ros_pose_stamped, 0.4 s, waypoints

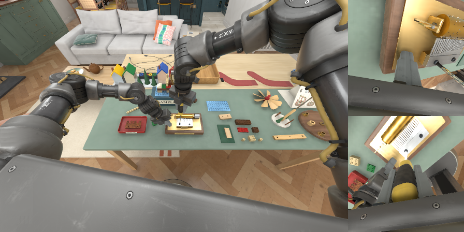R 492 42 213, 1 0 -100, -38 -92 0, 29. L 486 105 54, 8 -48 -88, 15 -86 48, 0. Base. Head 10 54. Camera 120 13 667, 57 10 -81, 17 -98 0
right_pose: {position: {x: 0.4920, y: 0.0419, z: 0.2126}, orientation: {x: -0.981, y: 0.195, z: -0.004, w: 0.002}}
right_gripper: {position: 0.0289}
left_pose: {position: {x: 0.4858, y: 0.1050, z: 0.0540}, orientation: {x: 0.965, y: 0.083, z: 0.022, w: 0.248}}
left_gripper: {position: 0.0000}
base: {forward: 0.0000, left: 0.0000, turn_left: 0.000}
head: {pan: 0.175, tilt: 0.950}

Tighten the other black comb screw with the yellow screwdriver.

right_pose: {position: {x: 0.4930, y: 0.0415, z: 0.2099}, orientation: {x: -0.782, y: 0.623, z: 0.000, w: -0.002}}
right_gripper: {position: 0.0000}
left_pose: {position: {x: 0.4861, y: 0.1042, z: 0.0478}, orientation: {x: 0.966, y: 0.081, z: 0.022, w: 0.246}}
left_gripper: {position: 0.0005}
head: {pan: 0.172, tilt: 0.949}
